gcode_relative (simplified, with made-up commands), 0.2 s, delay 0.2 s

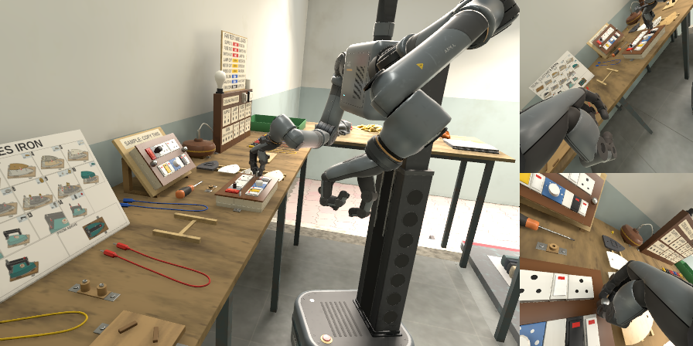R 438 -89 68, 0 0 -100, 56 -83 0, 10, tips 16 32 123, 24 58 125, 6 59 124, -13 42 57. L 349 608 201, 0 -1 -100, -77 64 0, 11, tips 17 -27 108, 26 -66 109, 6 -44 75, -13 -40 67. Base. Camera 581 1189 463, -11 -95 -30, -99 10 6

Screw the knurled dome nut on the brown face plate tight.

T1 G91 G1 X0.1 Y0.0 Z2.8 A0.0 B-0.2 C6.6 S13.8
T1 M100 (thumb) -0.5 -3.5 0.9
T1 M100 (index) 0.1 3.4 0.7
T1 M100 (middle) 0.0 2.6 0.8
